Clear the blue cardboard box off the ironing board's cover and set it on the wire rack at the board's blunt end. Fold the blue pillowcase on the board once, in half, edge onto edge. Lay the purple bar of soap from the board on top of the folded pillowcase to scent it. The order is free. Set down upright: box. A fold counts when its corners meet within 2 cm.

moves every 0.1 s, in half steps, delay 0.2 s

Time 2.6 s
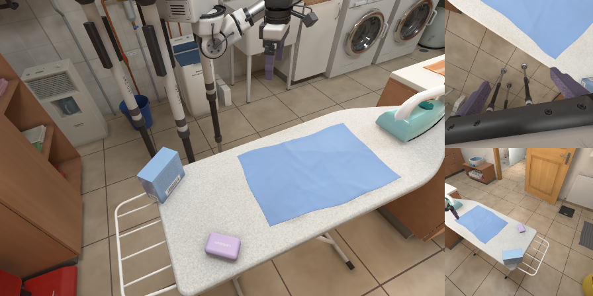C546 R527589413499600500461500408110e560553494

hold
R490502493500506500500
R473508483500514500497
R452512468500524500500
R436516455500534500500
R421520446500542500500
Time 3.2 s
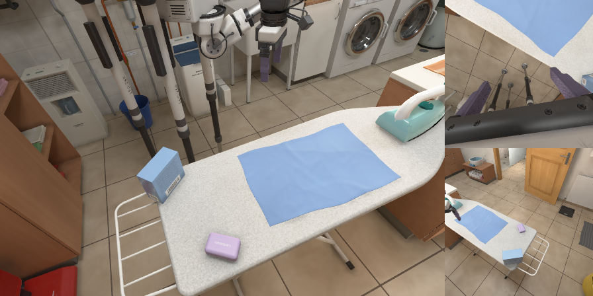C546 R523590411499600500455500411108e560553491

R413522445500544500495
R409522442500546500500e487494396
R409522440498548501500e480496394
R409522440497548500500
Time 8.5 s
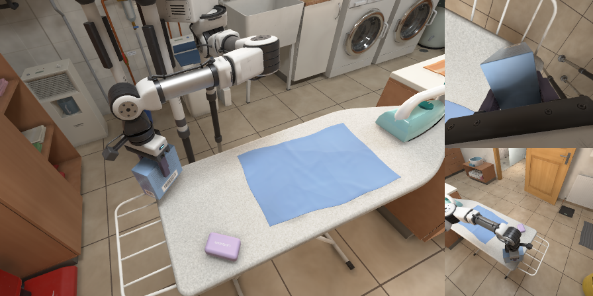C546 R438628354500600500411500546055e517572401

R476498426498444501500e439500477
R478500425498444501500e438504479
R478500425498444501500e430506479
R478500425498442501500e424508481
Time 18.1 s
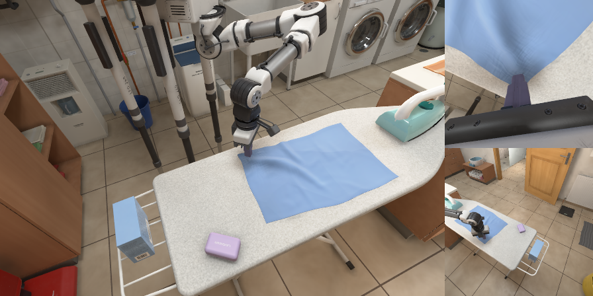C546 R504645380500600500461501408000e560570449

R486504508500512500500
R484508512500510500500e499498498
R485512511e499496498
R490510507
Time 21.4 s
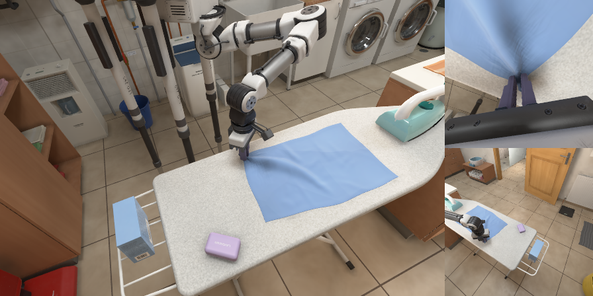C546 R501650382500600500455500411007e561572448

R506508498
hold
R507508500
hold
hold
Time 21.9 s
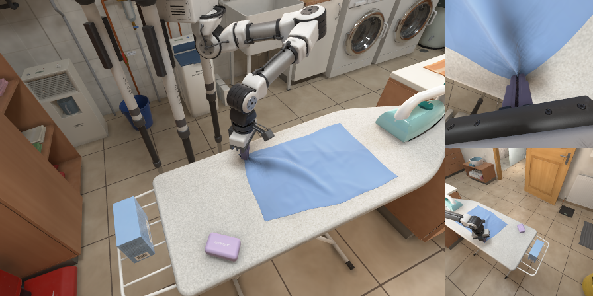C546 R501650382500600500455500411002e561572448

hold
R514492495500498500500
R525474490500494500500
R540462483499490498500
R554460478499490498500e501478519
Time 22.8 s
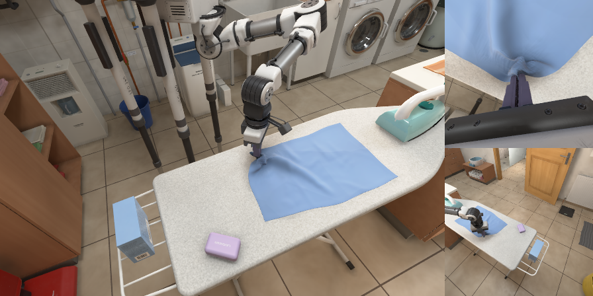C546 R513642377500600500462500408002e561569452

R576504475500494500500e503502508
R576504475499494498500
R576504475499492498500
R576504475499492498500
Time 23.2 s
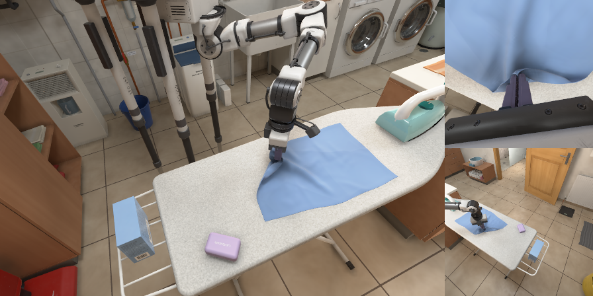C546 R528642372499600500467500406002e563571454

R576504475500494500500
R575502478502492499500e499508491
R575504485500482500500e498500494
R575504495499474498500
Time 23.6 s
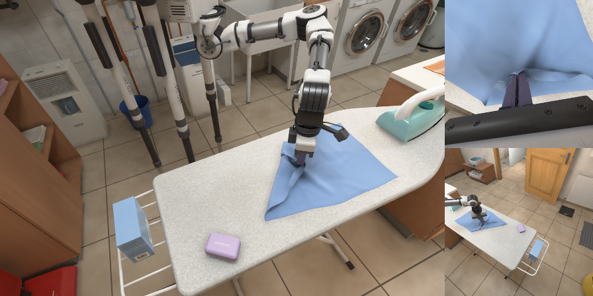C546 R544643366500600500472500404002e563574454

R573504512499466498500
R568504525499462498500
R558504532499460498500
R550504535500462500500
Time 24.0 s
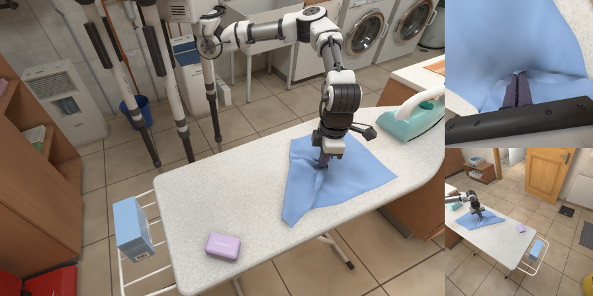C546 R560644365500600500488500401002e563575454

R547504538500462500500e506494533
R547504540500460500500e506492535
R542504544499460498500e507494540
R538504546499460498500e506494543
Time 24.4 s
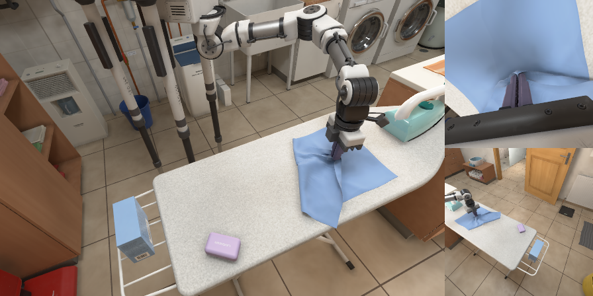C546 R571645372500600500517500401002e565575461

R535504551500460500500e504492544
R530502552500460500500
R526504553500462500500
R524504550500464500500
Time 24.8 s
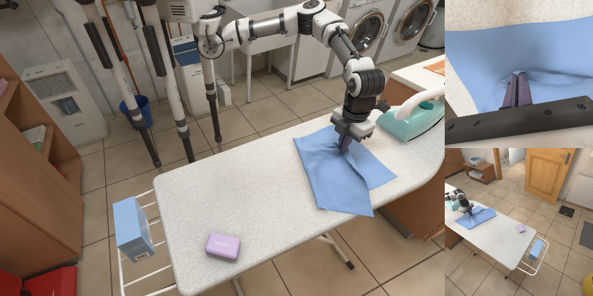C546 R579646381500600500545500411002e567573470

R519502543500470500500
R513502532500478500500
R507500517500488500500
hold
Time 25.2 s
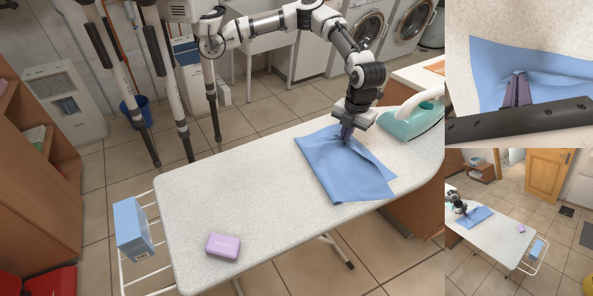C546 R585647391500600500566500425002e567573479

R500500500
hold
R498500501500498500500
R492502513500486500500e498490514
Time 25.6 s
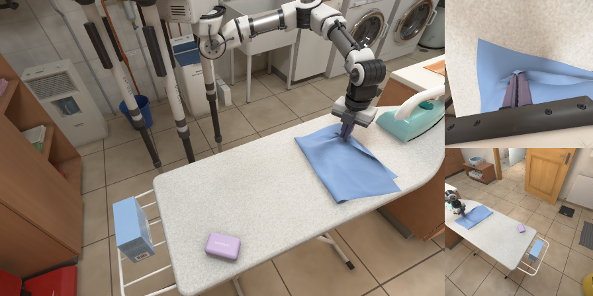C546 R585647394500600500570500429002e567573481

R483502525500472500500e496484525
R480502530500466500500e495484531
R482502526500468500500e496488525
R490502517498480501500e497494517
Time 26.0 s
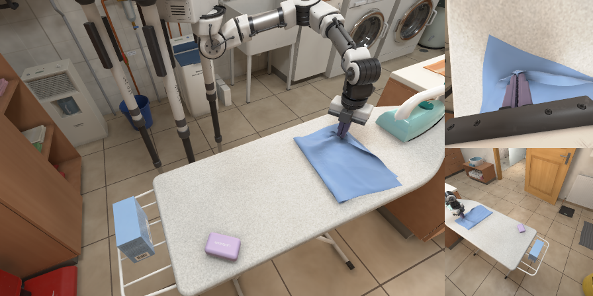C546 R583647397500600500579500439002e567571483

hold
hold
hold
hold
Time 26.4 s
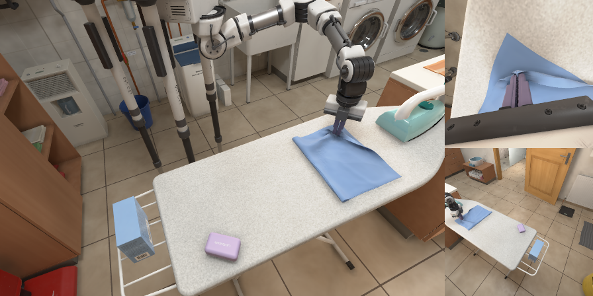C546 R581647400500600500586500449002e566569487

hold
R502502503
R503500508500500500538
hold
R501496502
R500494500
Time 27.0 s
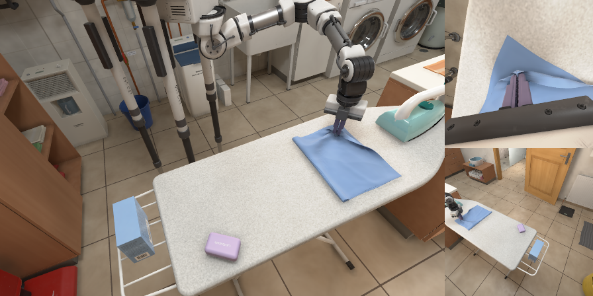C546 R582647401500600500586500448002e566570488

R500494500
R500496500
R501494502
R506486508
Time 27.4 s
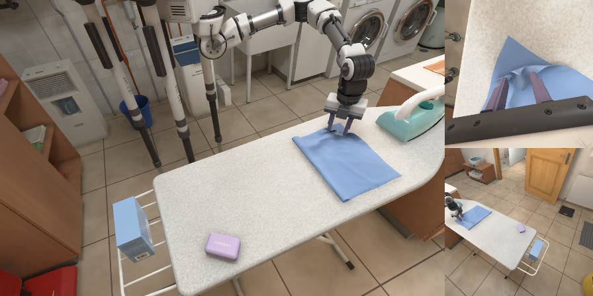C546 R582646401500600500586500448040e566569488

R510476517
R515468524
R514466527
R513468525
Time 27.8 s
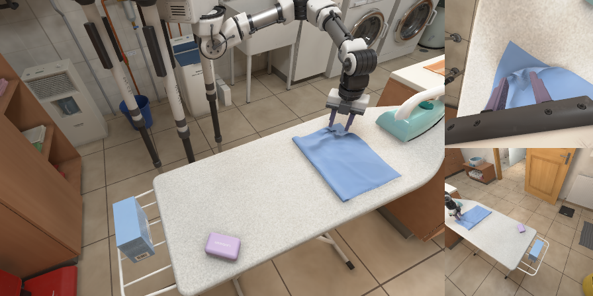C546 R583643403500600500586500448040e565568490

R514472522
R508482514
hold
hold
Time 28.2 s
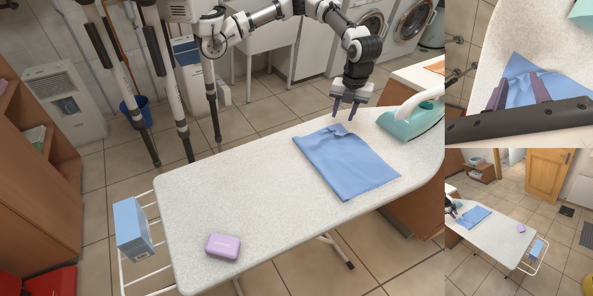C546 R586636408500600500586500448040e564565495

hold
R489506478500500500486e502494479
R477510455500500500469
R467512440
R465516439500500500460
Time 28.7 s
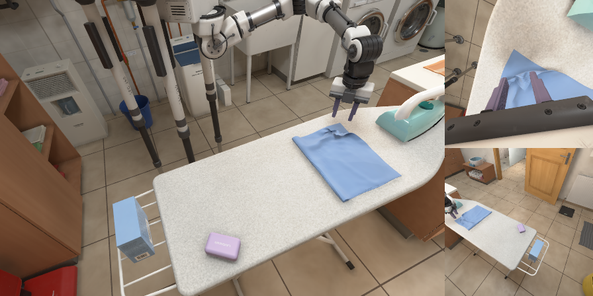C546 R585637405500600500586500448040e564565494

R469526443
R477538455e506514456
R490544480
R504540505
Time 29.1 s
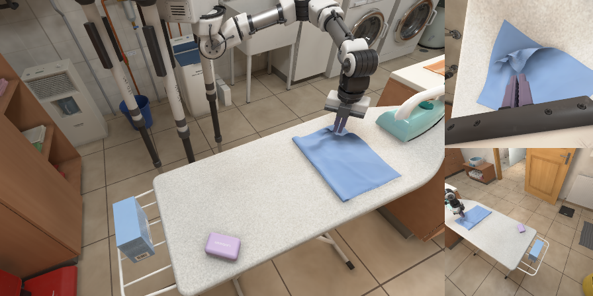C546 R578641394500600500586500448000e566567483

R514522527
R521502536
R524490540
R522488541
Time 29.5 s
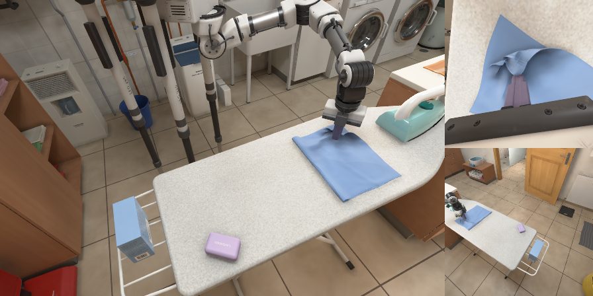C546 R579648395500600500586500449000e567570482

R522494541e495490534
R522500541
R522510541
R521514539
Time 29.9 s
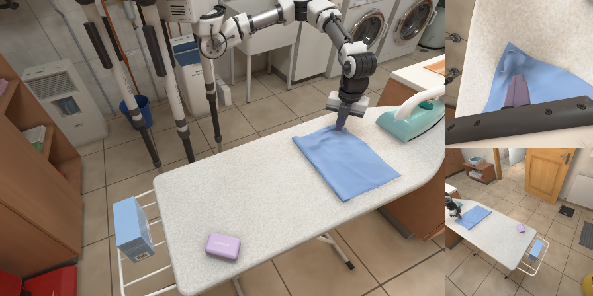C546 R584646404500600499586500448000e566569490

R520514535
R517508530
R510504517502500499500
hold
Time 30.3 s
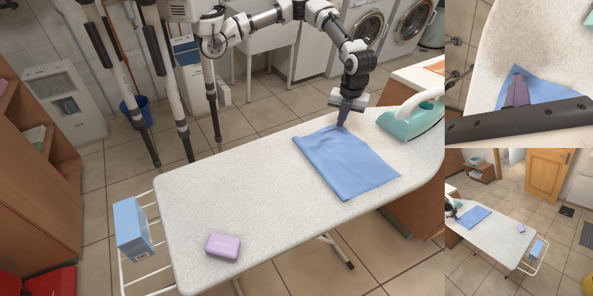C546 R588648411500600499586500449000e565570496

hold
R500502500
R500506500
R500510500
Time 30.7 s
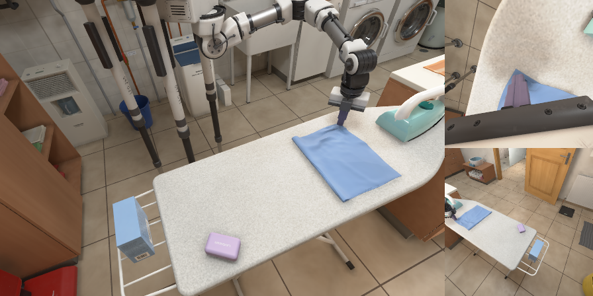C546 R589649413500600500586500448000e565570498

R500510500
R500510500
R500512500
R500500500
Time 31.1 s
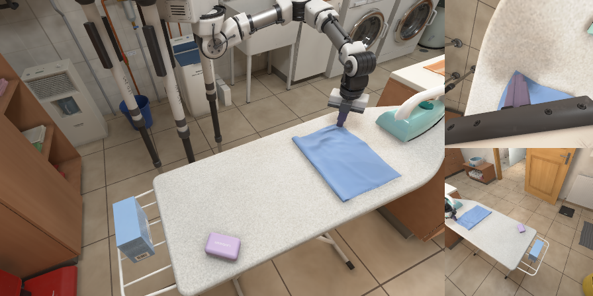C546 R589650413500600500586500449000e565571498

hold
hold
hold
hold
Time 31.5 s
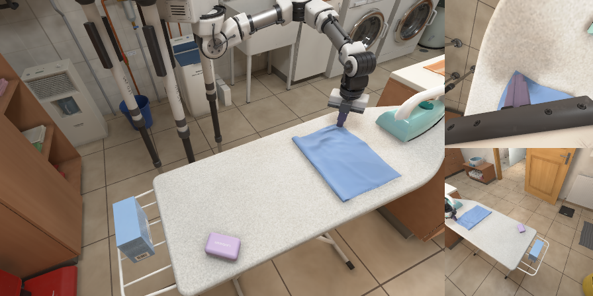C546 R589650413500600500586500449000e565571498

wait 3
R500492500
R500478500
R500460500
R500452500
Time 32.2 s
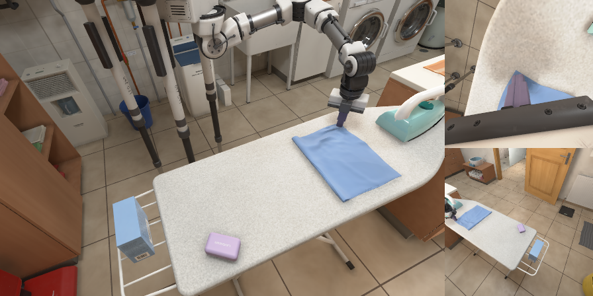C546 R589650413500600500586500449000e565571498

R499466498
R500486500
hold
hold
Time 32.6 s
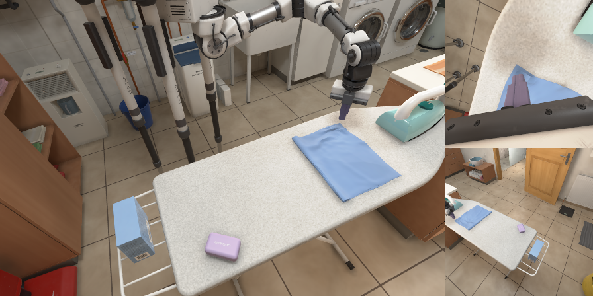C546 R589642413500600500586500449000e564568498

R482498481500506500510e501494487
R463494463500512500500e503492473
R443490442500520500500e505492459
R434488432501524502515e506492446
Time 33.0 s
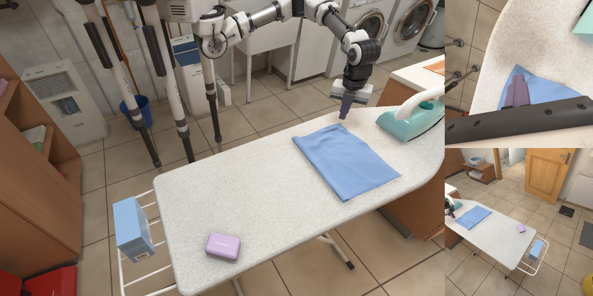C546 R588641411500600500585500447000e564567498

R425488424501526502500e506496436
R423488420500528500511e504496433
R421486421500528500500e501498430
R421484421500528500507e497496428
